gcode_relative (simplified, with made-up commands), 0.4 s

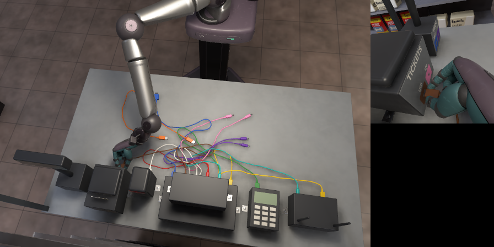R 705 -280 843, 73 0 -69, -8 -99 -9, 2, tips 11 36 123, 15 61 126, 6 46 63, -10 43 55, -22 42 51. Base. Camera 942 98 1950, -38 -13 -91, -17 98 -7

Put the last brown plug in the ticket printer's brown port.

G91 G1 X0.9 Y-0.6 Z-0.4 A0.0 B0.0 C0.0 S0.0
